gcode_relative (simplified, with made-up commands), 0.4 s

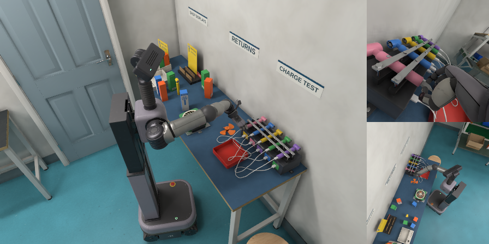R 591 49 108, 36 4 -93, 31 -95 8, 2, tips 15 28 91, 15 48 92, 6 37 53, -9 36 47. Base. Camera 165 -1030 1260, 3 73 -69, 99 -12 -9

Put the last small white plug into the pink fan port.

G91 G1 X2.2 Y1.2 Z0.5 A-0.6 B-0.3 C0.2 S0.0
